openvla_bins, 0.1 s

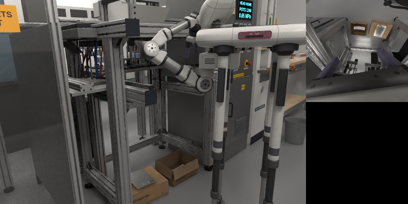R 252 -318 1457, -3 81 58, -59 46 -67, 110. Camera 1189, -3 -97 -26

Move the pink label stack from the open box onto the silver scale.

128 136 130 128 128 128 255
